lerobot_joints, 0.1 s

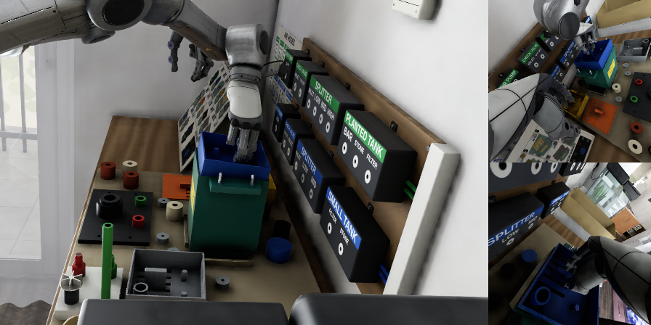R joints 121 14 -119 65 126 -93 145, 690 -11 223, -5 10 -99, -1 -99 -10, 7, tips 16 38 134, 25 60 136, 7 61 135, -11 46 60. L joints 60 72 -24 123 90 -89 28, 570 273 316, -8 5 -100, -82 56 9, 50, tips 13 -18 134, 26 -84 136, 6 -84 135, -11 -43 72. Torso joints 656. Base. Camera 516 -941 623, 18 90 -40, 98 -13 14
{"right_j1.pos": 121.2, "right_j2.pos": 13.9, "right_j3.pos": -119.4, "right_j4.pos": 64.6, "right_j5.pos": 126.4, "right_j6.pos": -92.8, "right_j7.pos": 145.0, "right_grip.pos": 7, "right_thumb_x.pos": 16.4, "right_thumb_y.pos": 37.6, "right_thumb_z.pos": 134.3, "right_index_x.pos": 25.3, "right_index_y.pos": 60.4, "right_index_z.pos": 135.5, "right_middle_x.pos": 6.9, "right_middle_y.pos": 60.9, "right_middle_z.pos": 135.0, "right_ring_x.pos": -11.3, "right_ring_y.pos": 46.5, "right_ring_z.pos": 60.0, "left_j1.pos": 59.6, "left_j2.pos": 72.1, "left_j3.pos": -24.2, "left_j4.pos": 123.1, "left_j5.pos": 90.4, "left_j6.pos": -89.0, "left_j7.pos": 28.0, "left_grip.pos": 48, "left_thumb_x.pos": 13.2, "left_thumb_y.pos": -17.7, "left_thumb_z.pos": 134.0, "left_index_x.pos": 25.6, "left_index_y.pos": -84.1, "left_index_z.pos": 135.5, "left_middle_x.pos": 6.4, "left_middle_y.pos": -84.1, "left_middle_z.pos": 135.1, "left_ring_x.pos": -11.1, "left_ring_y.pos": -43.3, "left_ring_z.pos": 71.7, "t1.pos": 655.8, "forward.pos": 0.0, "left.pos": 0.0, "turn_left.pos": 0.0}

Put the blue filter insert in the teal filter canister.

{"right_j1.pos": 121.6, "right_j2.pos": 12.3, "right_j3.pos": -121.4, "right_j4.pos": 67.8, "right_j5.pos": 125.0, "right_j6.pos": -89.8, "right_j7.pos": 149.2, "right_grip.pos": 0, "right_thumb_x.pos": 17.5, "right_thumb_y.pos": 57.1, "right_thumb_z.pos": 127.3, "right_index_x.pos": 22.9, "right_index_y.pos": 48.8, "right_index_z.pos": 130.6, "right_middle_x.pos": 6.0, "right_middle_y.pos": 52.6, "right_middle_z.pos": 131.1, "right_ring_x.pos": -11.2, "right_ring_y.pos": 46.2, "right_ring_z.pos": 60.5, "left_j1.pos": 59.6, "left_j2.pos": 72.1, "left_j3.pos": -24.2, "left_j4.pos": 123.1, "left_j5.pos": 90.4, "left_j6.pos": -89.0, "left_j7.pos": 28.0, "left_grip.pos": 49, "left_thumb_x.pos": 12.9, "left_thumb_y.pos": -18.1, "left_thumb_z.pos": 134.0, "left_index_x.pos": 25.7, "left_index_y.pos": -84.2, "left_index_z.pos": 135.5, "left_middle_x.pos": 6.4, "left_middle_y.pos": -84.4, "left_middle_z.pos": 135.2, "left_ring_x.pos": -11.1, "left_ring_y.pos": -43.3, "left_ring_z.pos": 71.8, "t1.pos": 655.7, "forward.pos": 0.0, "left.pos": 0.0, "turn_left.pos": 0.0}
